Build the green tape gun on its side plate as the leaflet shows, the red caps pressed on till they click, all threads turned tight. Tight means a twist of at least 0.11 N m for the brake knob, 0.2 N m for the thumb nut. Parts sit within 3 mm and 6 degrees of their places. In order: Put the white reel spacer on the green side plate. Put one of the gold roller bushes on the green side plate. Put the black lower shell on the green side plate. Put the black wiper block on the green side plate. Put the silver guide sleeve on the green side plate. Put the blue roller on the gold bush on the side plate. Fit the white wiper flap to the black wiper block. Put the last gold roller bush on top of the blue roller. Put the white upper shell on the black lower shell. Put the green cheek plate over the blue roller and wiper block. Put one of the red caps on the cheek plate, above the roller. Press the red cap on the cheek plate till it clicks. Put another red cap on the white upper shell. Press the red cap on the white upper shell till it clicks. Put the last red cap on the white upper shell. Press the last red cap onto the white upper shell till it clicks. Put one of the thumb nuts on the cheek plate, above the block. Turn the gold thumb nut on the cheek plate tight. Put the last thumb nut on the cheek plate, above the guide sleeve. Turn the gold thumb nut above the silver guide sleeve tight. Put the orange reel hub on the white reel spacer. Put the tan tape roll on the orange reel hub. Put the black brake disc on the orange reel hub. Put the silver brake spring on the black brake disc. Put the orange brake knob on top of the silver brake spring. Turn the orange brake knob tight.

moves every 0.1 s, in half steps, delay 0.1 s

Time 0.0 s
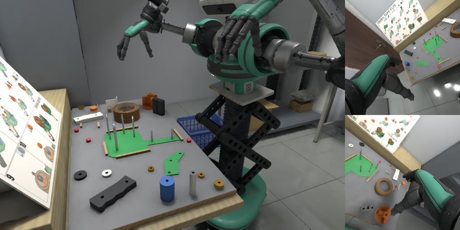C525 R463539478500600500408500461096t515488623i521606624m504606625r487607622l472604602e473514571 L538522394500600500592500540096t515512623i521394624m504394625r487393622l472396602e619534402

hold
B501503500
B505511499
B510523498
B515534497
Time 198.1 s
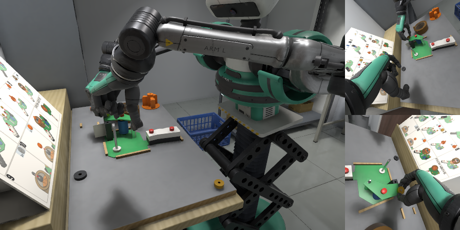C525 R439577432501600499452500412018t515532624i524564625m506564625r490540558l479540553e477521533 L470552363499600500566501425037t515489613i515417614m507456574r490460566l479461560e566515330

R502498498500588500500r500501499l500501499
R502498498500594500500e491462445
R502498496500604500500
R502498496502610500500r499501499e484470404
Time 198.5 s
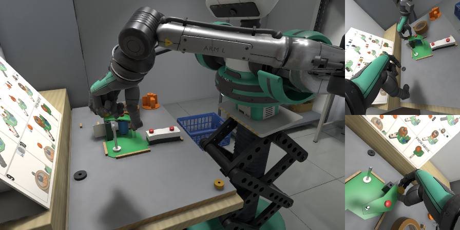C525 R439577431500600498404500470017t515532624i524563625m506564625r490541557l478541551e476512523 L470552363499600500566500425037t515489613i515417614m507456574r490460566l479461560e566516330

R500498496502612500500
R500498496502614500500e490490387
R500498498502614498500
R500498498502612498500e499512396
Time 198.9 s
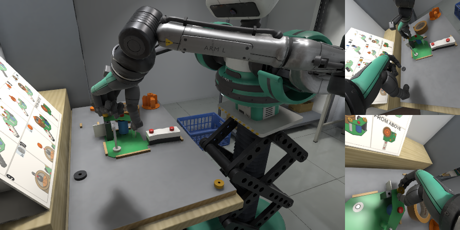C525 R439577431499600498414500550018t514531624i523563625m506564625r490542556l478542551e474510502 L470552363499600500566501425037t515489613i515417614m507456574r490460566l479461560e566515330

R500500500502612498500e504514404
R500498500502614498500e512512407
R500498500502614498500
R500498498502588498500
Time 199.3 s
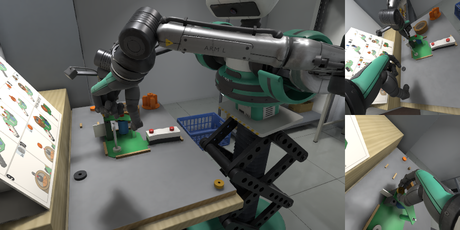C525 R439577431498600500469500595017t514531624i523563625m506564625r490542556l478542551e475512487 L470552363499600500566501425037t515489613i515417614m507456574r490460566l479461560e566515330

R500498500500544498500
R502498500
hold
Rt504517495i499495498r500501499
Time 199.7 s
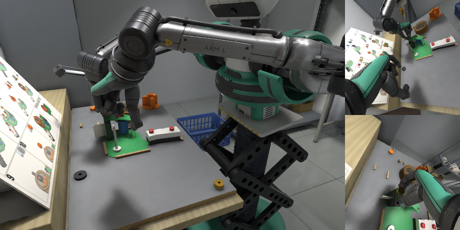C525 R439577431498600500498499600017t513531624i523562625m506564625r490542556l478542551e476516480 L470552363499600500566501425037t515489613i515417614m507456574r490460566l479461560e566515330

R502498500500496498500t502508498i500497499m500495498r500501500
R502498500500492498500t499500500i500499500m500499500r500499500
R502498500500486500500t499499500i500501500m500501500r500499500
R502498500500478500500t499499500i500501500m500502500
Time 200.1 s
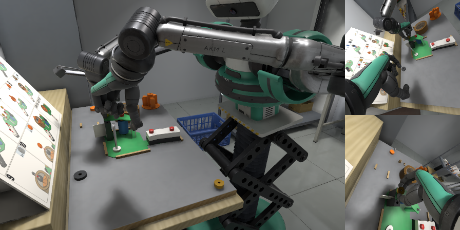C525 R439577431499600501494499600020t514530624i524564625m507565625r490542556l478542551e475516480 L470552363499600500566501425037t515489613i515417614m507456574r490460566l479461560e566515330

R502498500500454500500t499498500i500502500m500502500e500474524
R502500498500420500500t499498500i500503500m500503500
R502500500500396500500t500493500i500506500m500506500r500499502l500499501
R504498500500388500500t501494500i500506500r500499506l501498505e499464584
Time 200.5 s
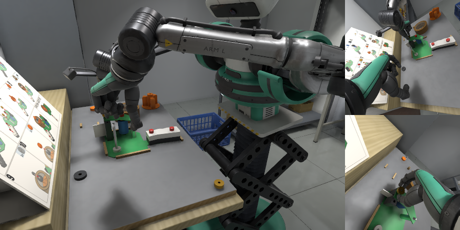C525 R439577431498600500451499587025t513527624i524567625m506568625r490541556l478541551e475511486 L470552363499600500566501425037t515489613i515417614m507456574r490460566l479461560e566515330

R504498502498388500500t502495500r500500505l500499504
R504498502500388500500r500500504l500499503
R502500502500388500500r500500502l500500502e507496605
R502498502498388500500r500500502
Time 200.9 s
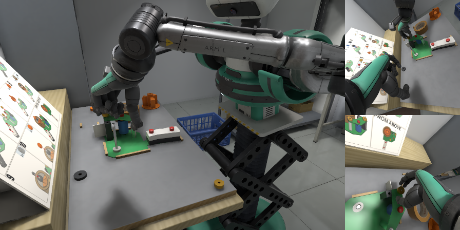C525 R440577431499600500403499522035t515522624i524572625m507572625r490541562l478540556e475506505 L470552363499600500566501425037t515489613i515417614m507456574r490460566l479461560e566515330

R502500502498390500500r500500502l501500502
R500498504498392500500r500500502e514530590
R498500504500398500500r500500502l500500502
R496498504498408500500r500500502l500500502
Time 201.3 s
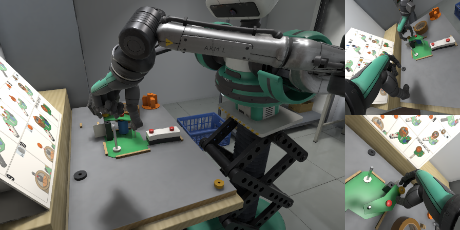C525 R440577431500600500422500437036t515522624i524572625m507572625r490541565l478540558e478511529 L470552363499600500566501425037t515489613i515417614m507456574r490460566l479461560e566515330

R496498502498416498500
R496500502498420498500
R496500502498422498500e488558503
R496500502498420498500e481576488
